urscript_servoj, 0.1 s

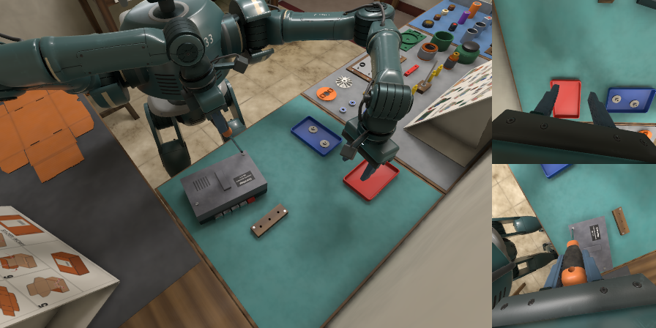R joints 131 20 -98 110 -52 76 -8, 319 11 210, 2 15 -99, 100 5 3, 31. L joints 105 50 -98 88 -81 94 -48, 508 286 111, 0 0 -100, -100 -8 0, 55. Torso joints 264. Base. Camera 756 -77 676, -53 18 -83, 39 92 -5
servoj([2.2864, 0.3523, -1.7032, 1.9270, -0.9054, 1.3235, -0.1314]) # right
rq_move(182) # right
servoj([1.8342, 0.8667, -1.7025, 1.5274, -1.4077, 1.6483, -0.8313]) # left
rq_move(126) # left
set_torso([0.264])
set_base([0.000, 0.000, 0.0000])

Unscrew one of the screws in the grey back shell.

servoj([2.3030, 0.3532, -1.7139, 1.9383, -0.8983, 1.3056, -0.0510]) # right
rq_move(254) # right
servoj([1.8344, 0.8669, -1.7025, 1.5283, -1.4080, 1.6480, -0.8307]) # left
